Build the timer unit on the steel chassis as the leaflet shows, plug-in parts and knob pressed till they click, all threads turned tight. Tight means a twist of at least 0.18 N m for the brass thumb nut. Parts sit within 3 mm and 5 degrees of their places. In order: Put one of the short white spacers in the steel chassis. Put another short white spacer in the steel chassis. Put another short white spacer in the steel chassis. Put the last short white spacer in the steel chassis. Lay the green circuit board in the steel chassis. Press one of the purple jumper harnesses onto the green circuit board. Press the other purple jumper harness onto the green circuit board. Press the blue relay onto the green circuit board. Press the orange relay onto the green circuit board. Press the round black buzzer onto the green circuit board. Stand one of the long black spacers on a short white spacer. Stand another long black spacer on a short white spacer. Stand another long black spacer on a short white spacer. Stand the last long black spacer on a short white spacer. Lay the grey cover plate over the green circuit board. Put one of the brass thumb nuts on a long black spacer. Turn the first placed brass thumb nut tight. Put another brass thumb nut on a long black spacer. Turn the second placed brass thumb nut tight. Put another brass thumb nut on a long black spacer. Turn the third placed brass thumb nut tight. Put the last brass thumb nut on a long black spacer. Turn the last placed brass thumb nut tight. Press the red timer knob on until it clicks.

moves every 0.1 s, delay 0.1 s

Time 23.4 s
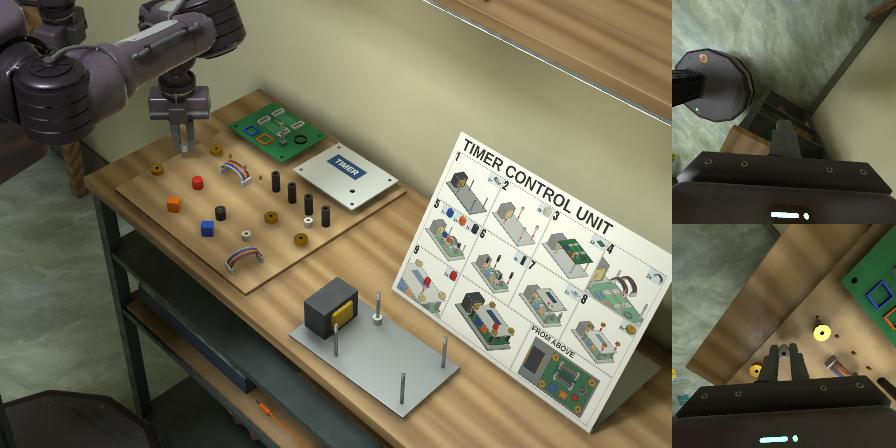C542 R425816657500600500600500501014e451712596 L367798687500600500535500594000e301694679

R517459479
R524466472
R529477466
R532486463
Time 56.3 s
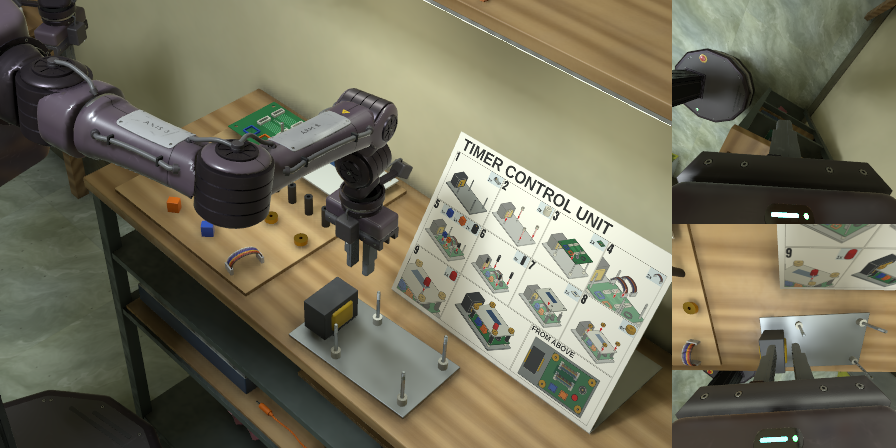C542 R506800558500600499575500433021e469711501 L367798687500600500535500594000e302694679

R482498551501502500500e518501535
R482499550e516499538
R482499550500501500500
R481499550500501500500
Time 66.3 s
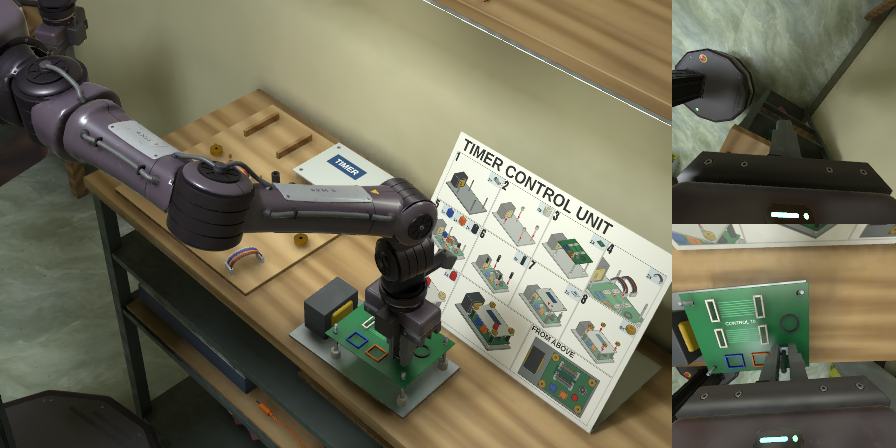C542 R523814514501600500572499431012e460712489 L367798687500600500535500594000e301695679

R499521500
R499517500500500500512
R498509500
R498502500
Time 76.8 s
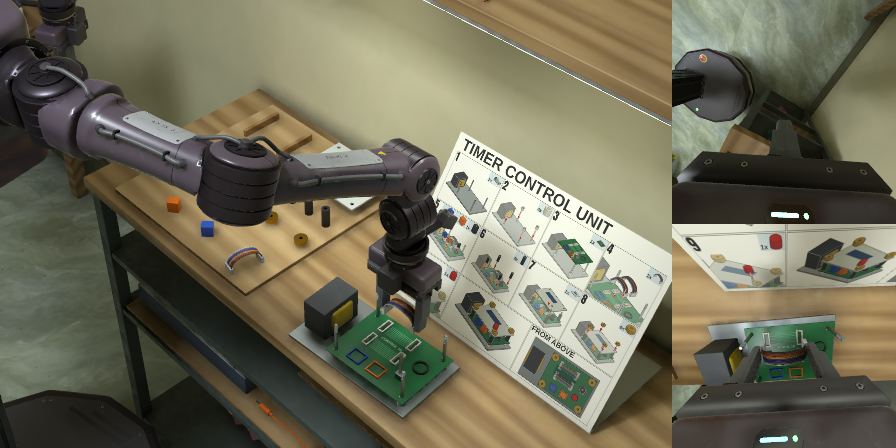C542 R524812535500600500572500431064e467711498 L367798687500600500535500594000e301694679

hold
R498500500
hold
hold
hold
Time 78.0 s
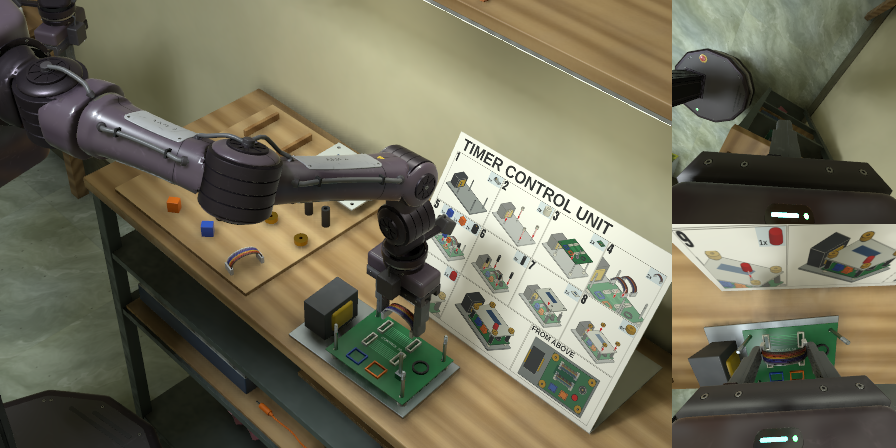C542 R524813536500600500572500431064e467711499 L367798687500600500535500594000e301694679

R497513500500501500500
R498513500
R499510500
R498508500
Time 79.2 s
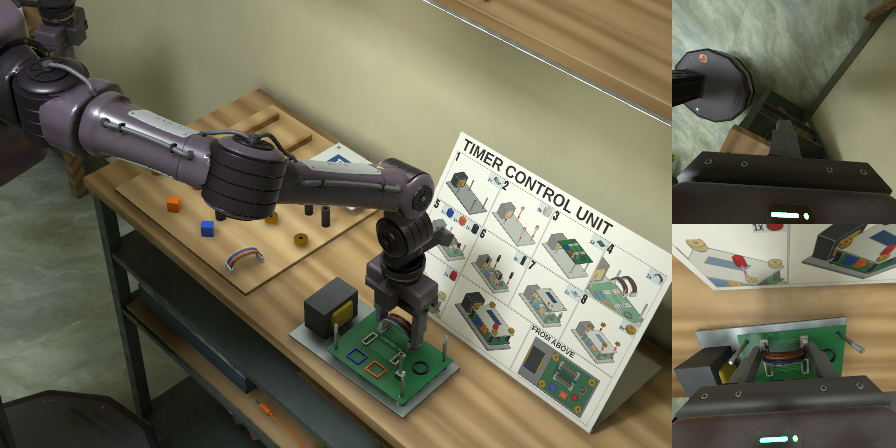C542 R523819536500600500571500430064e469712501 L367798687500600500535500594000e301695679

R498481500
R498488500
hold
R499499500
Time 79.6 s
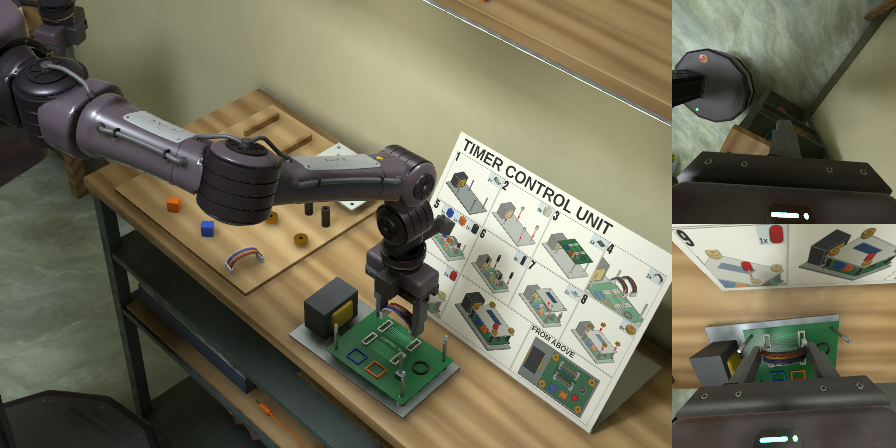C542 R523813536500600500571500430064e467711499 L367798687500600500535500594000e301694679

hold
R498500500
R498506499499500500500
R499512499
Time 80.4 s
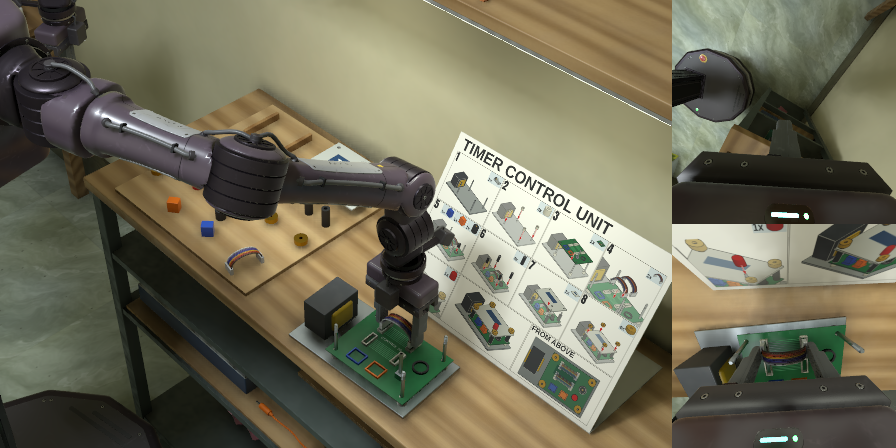C542 R523820536500600499571500430064e469712502 L367798687500600500535500594000e301694679

R498503499
hold
R498502499
hold
R498503499
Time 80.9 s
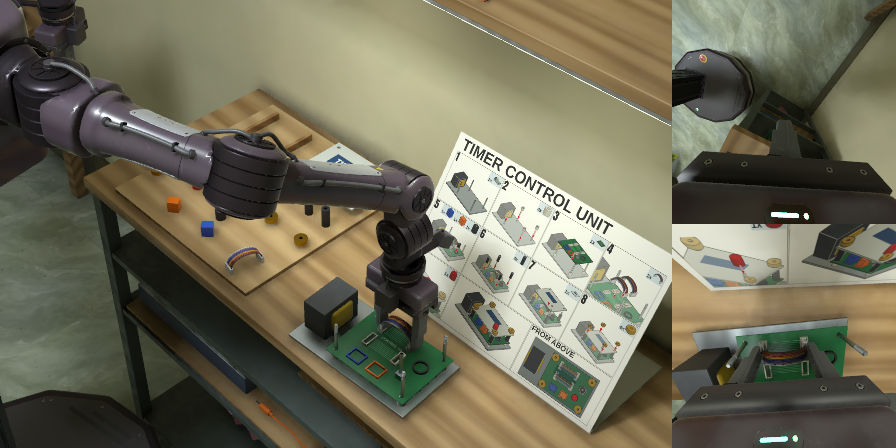C542 R523821536500600500571500430064e469712502 L367798687500600500535500594000e301694679

R498509499
R498515499
R498516499
R498517499
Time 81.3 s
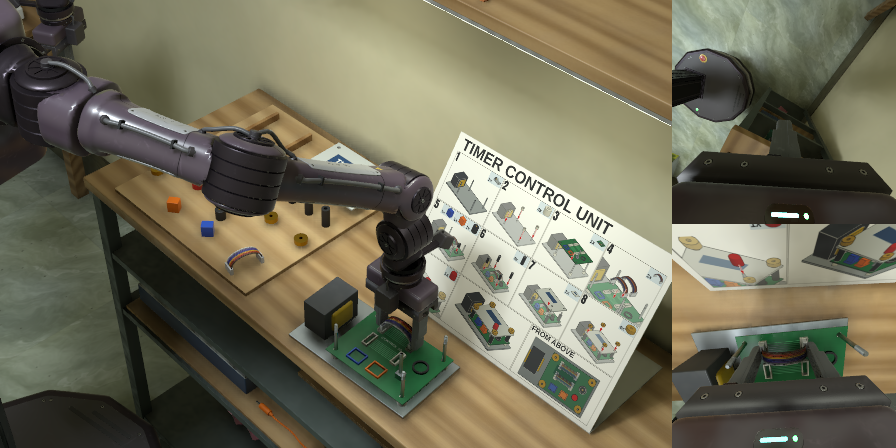C542 R524821536501600500571499430065e470712503 L366798687501600500535500594000e302694679

hold
R498515499
R498506499
R498498499
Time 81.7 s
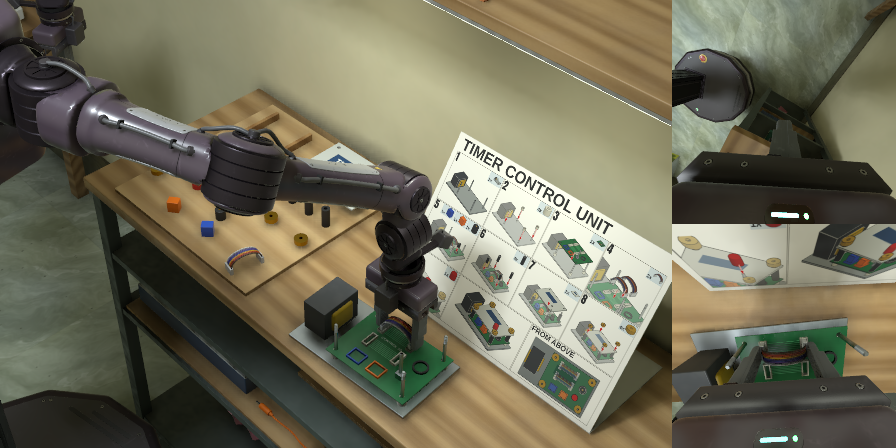C542 R524821536501600499571499430064e470713503 L367798687501600500535500594000e302695679

R498496499
hold
R497496500
hold
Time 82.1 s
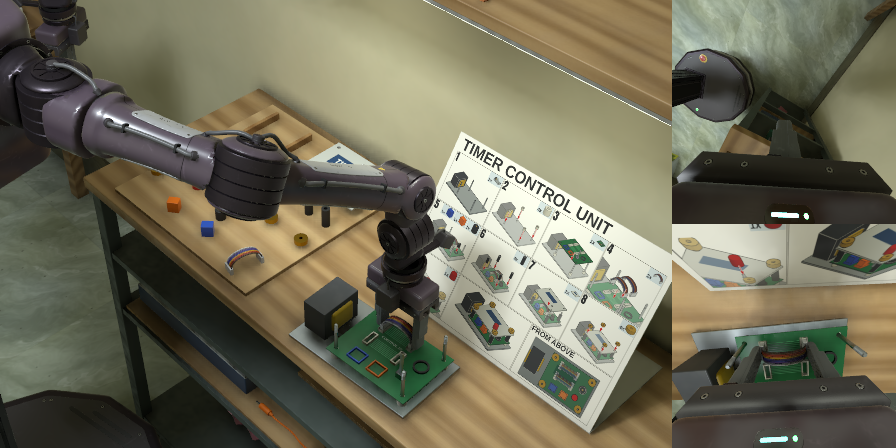C542 R524821536500600499571500430064e469712502 L367798687500600500535500594000e301695679

hold
hold
R498500500
R498502500500500500510
R498502500500500500507
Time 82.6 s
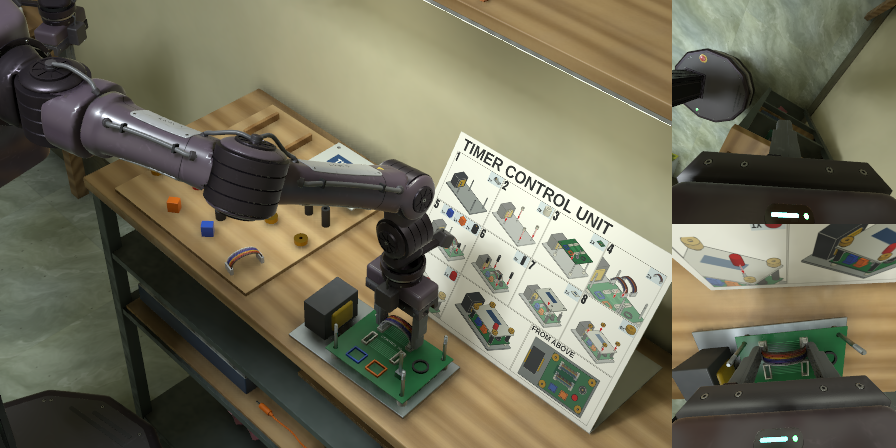C542 R523821536500600499571499430064e469712502 L367798687500600500535500594000e301694679

hold
hold
R499497500
R499486500
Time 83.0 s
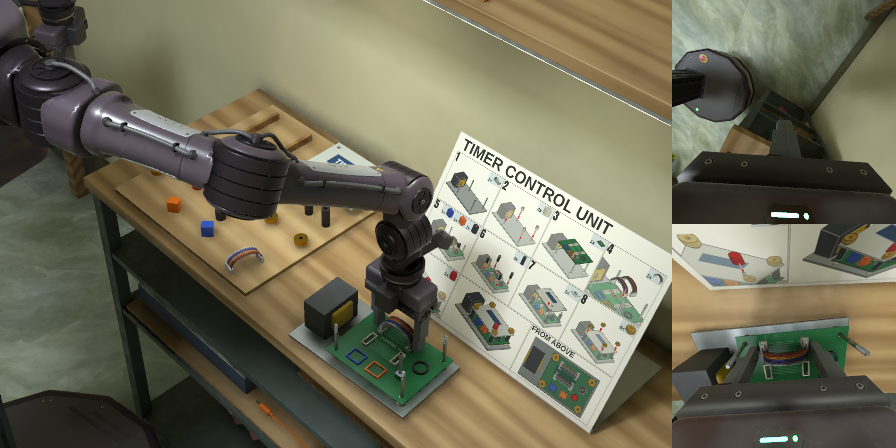C542 R523821536500600499571499430074e469712502 L367798687500600500535500594000e301694679

R499473500
R496462501500498500500
R491458504500495500500
R478471514500488500500
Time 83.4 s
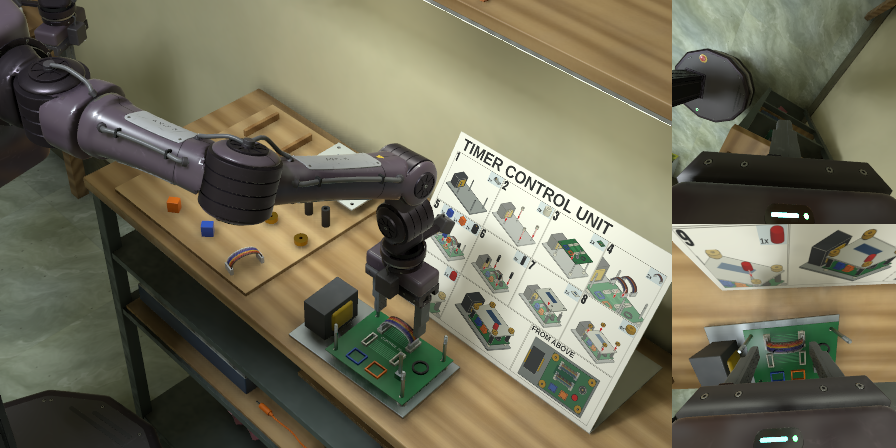C542 R523808536500600499573499432071e466711496 L367798687500600500535500594000e301694679

R465487524500481500503
R458496529500479500500
R456499529500478501500
R457500529500478501500
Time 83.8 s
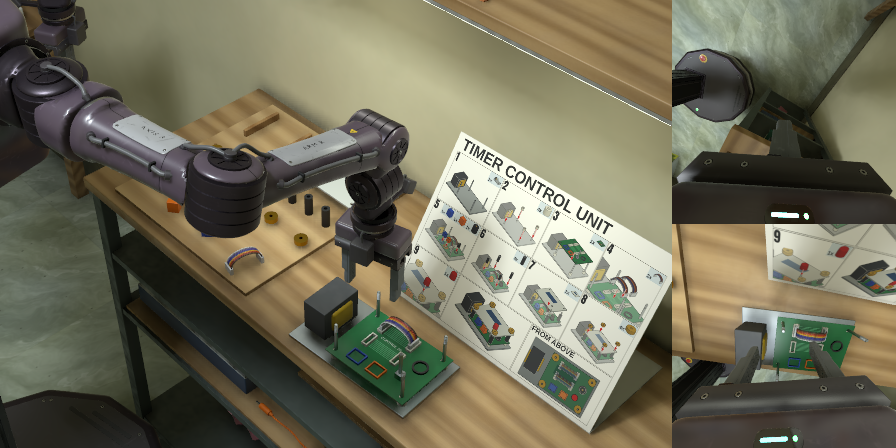C542 R508803547501600500589499454071e463711493 L367798687500600500535500594000e301694679

R458499529500478500500
R457499529500478500500
R457500529500478500503
R457500529501479501500
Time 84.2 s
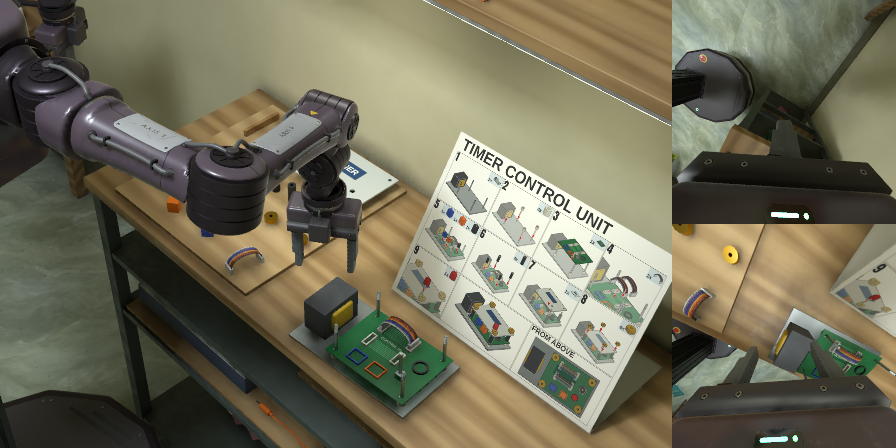C542 R491803558501600499599499483074e464711494 L367798687500600500535500594000e301694679

R457500529501479501500e513497520
R458502529500478500500e515494527 Le503498500
R458505528500478500500
R462512526500479500500
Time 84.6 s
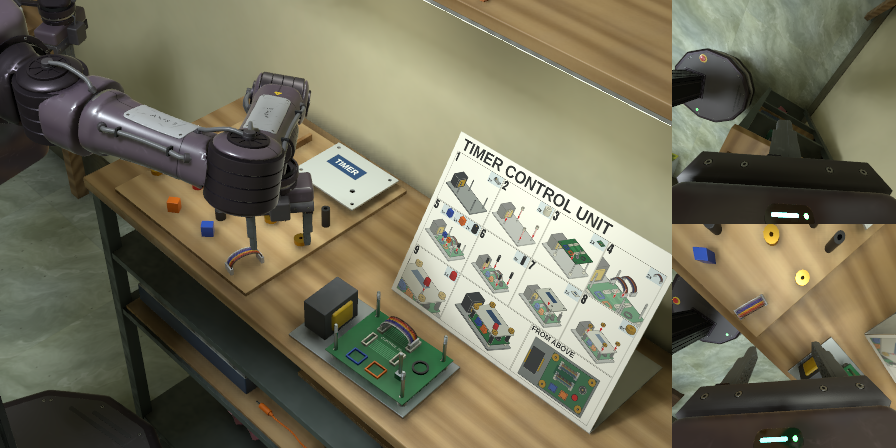C542 R471804573501600500598499521077e472709506 L367798687500600500535500594000e302694679

R466520522500480501503
R477523514501484501500
R488522506501488500500
R495513501500493500500
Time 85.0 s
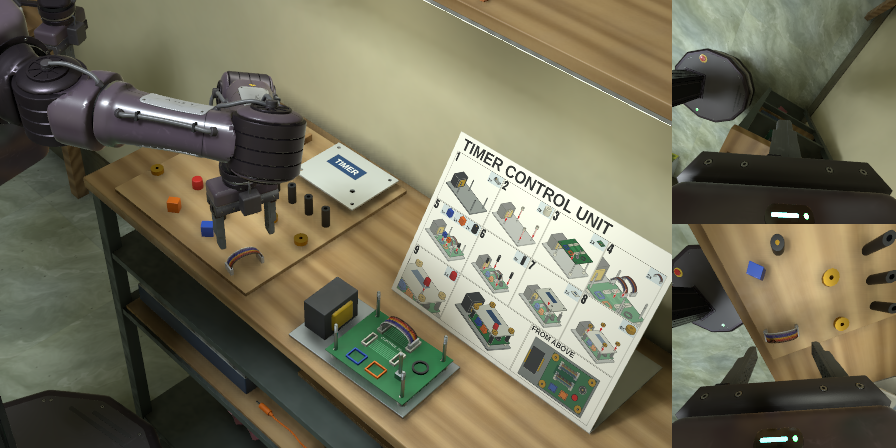C542 R459812582500600500589500545077e476711517 L367798687500600500535500594000e302694679

R499503500
hold
hold
hold
hold
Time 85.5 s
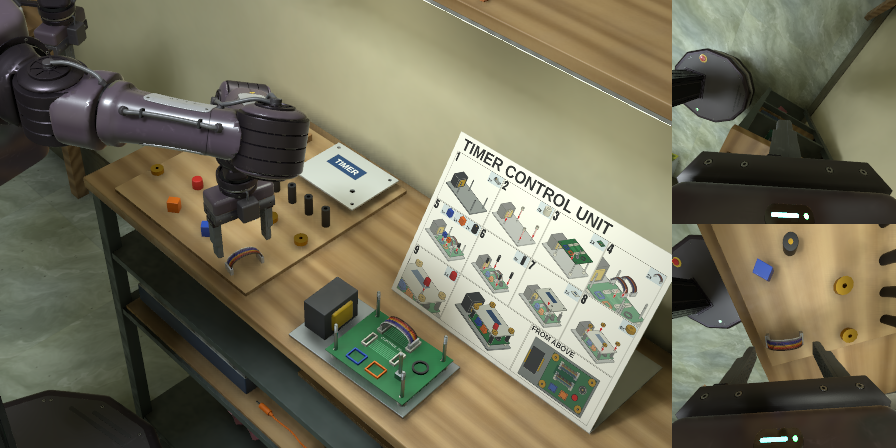C542 R458815582500600500586500551080e476712519 L367798687500600500535500594000e301694679

hold
hold
R500500499
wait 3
R499510499
R499520499501501500500
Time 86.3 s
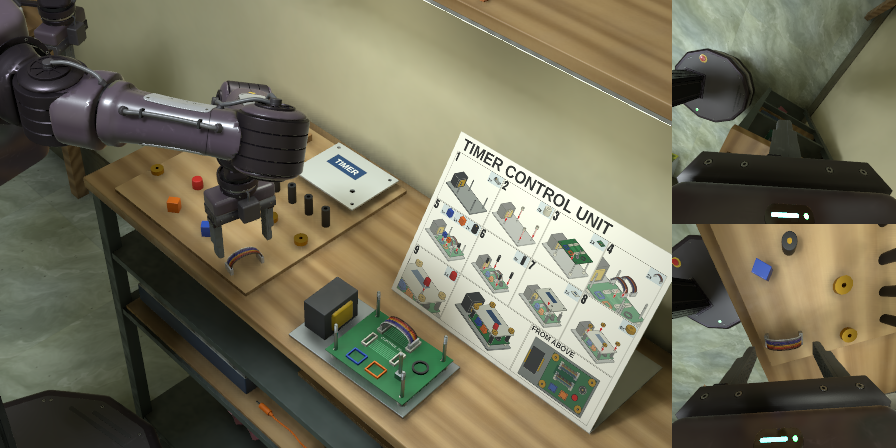C542 R458817582500600500586500550080e476712520 L367798687500600500535500594000e302694679

R499521499e501505511
R500517500500500499460
R500510500500500499460
R499504499500500500460
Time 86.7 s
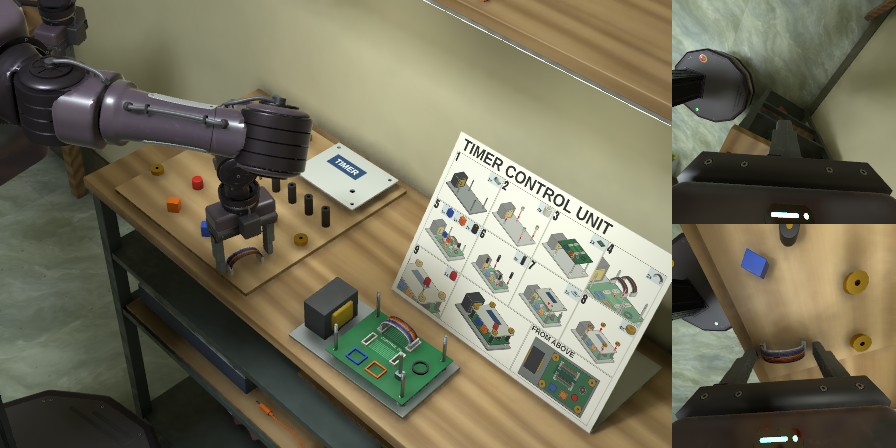C542 R458825582500600500587500550080e477714523 L367798687500600500535500594000e302694679

hold
R499499499500500500460
R499499500500500500490
R499499500501500500490
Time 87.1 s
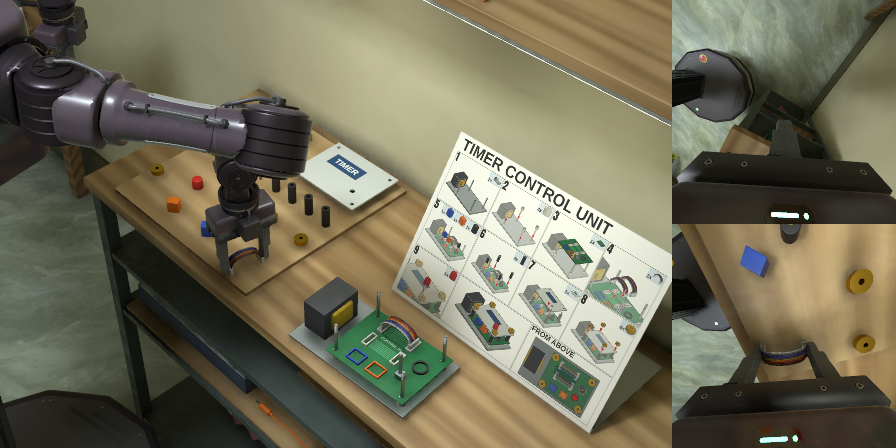C542 R458825582500600500587500550064e477714523 L367798687500600500535500594000e301694679

R499499500501500500490
R499499499500500500500
hold
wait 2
R500486499
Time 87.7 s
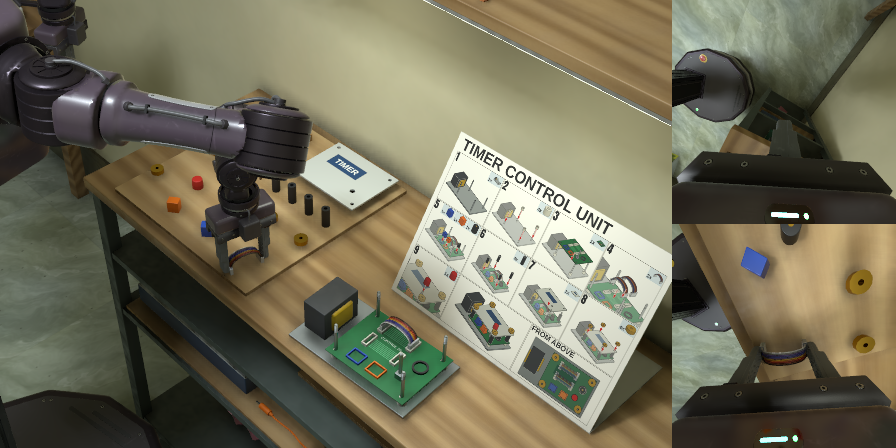C542 R458825582500600500587500550064e477714523 L367798687500600500535500594000e302694679

R502471497500498500500
R508461491500489500500
R515458485500479500500
R524466476499472500500
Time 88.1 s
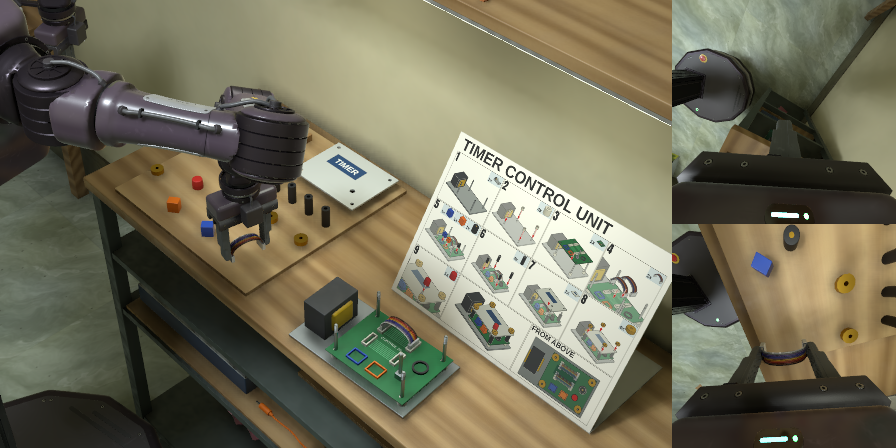C542 R461812580500600501580499560064e474710512 L367798687500600500535500594000e301694679

R533477469499468500500
R538488465500467500500
R540496464500467499500
R540499464500467499500
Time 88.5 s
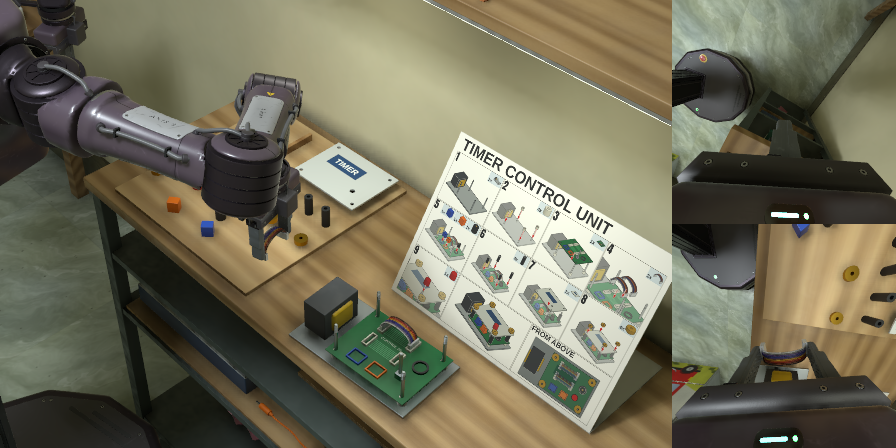C542 R476803566499600501543499590064e465711495 L367798687500600500535500594000e302694679

R539500464499467499500
R539500464499467499500
R539499464500467499500e491504491
R539500464500467500500e494505495
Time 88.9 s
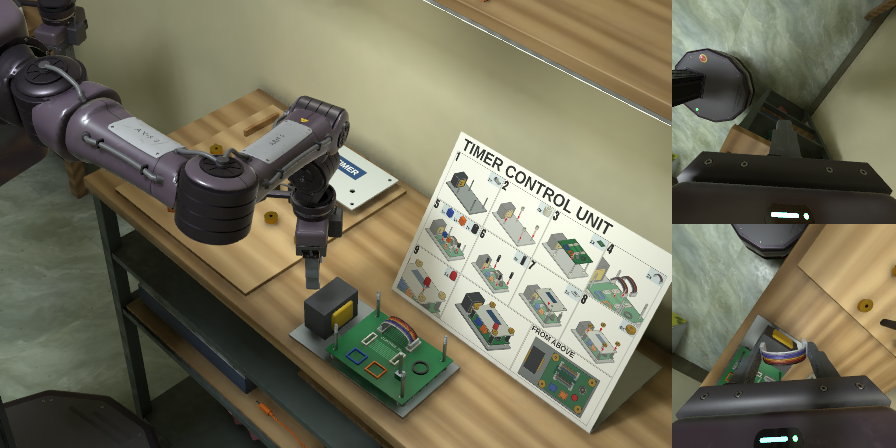C542 R492803552500600500500500600064e460711489 L367798687500600500535500594000e302694679

R539502464500466499500
R538506466500467499500
R534510468499469499500
R525515478500474499500
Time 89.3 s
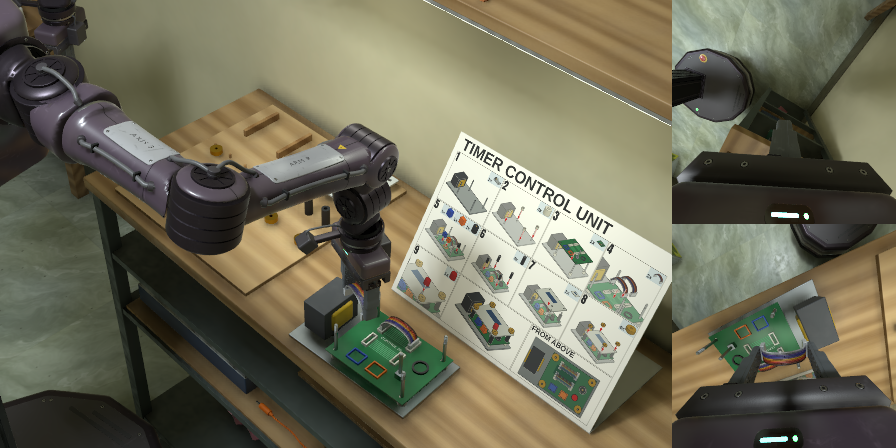C542 R511806534499600501447499585064e460712489 L367798687500600500535500594000e302694679

R514518487500480499500
R505515494500489499500
R500510498
hold
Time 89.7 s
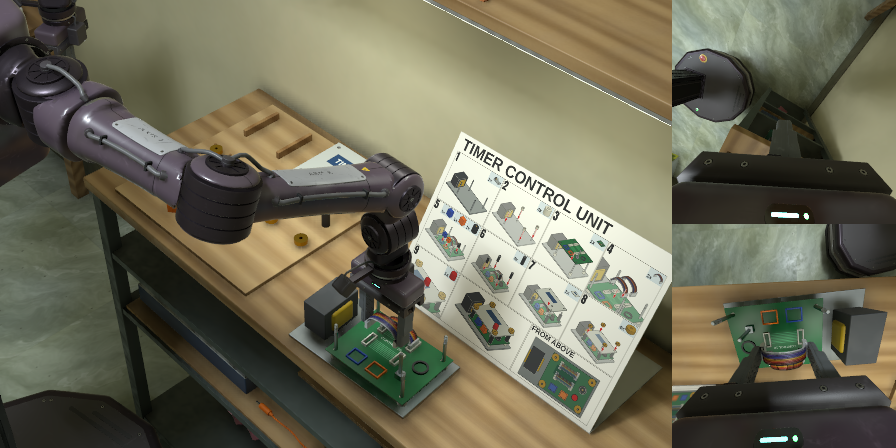C542 R517812529500600500428500570064e462711491 L367798687500600500535500594000e302694679

hold
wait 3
R498499500
hold
R498499500
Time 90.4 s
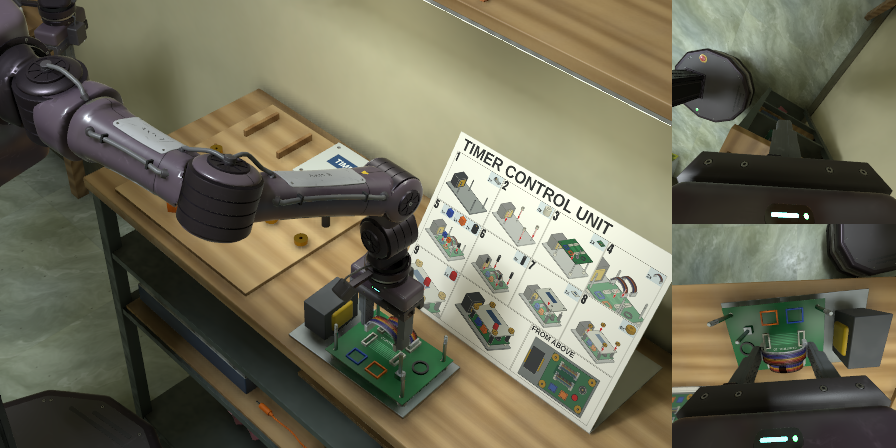C542 R517814529500600500428500570064e462711491 L367798687500600500535500594000e302694679

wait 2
R498506500499499500500
R498512499
R499512499500500500500
R499510500
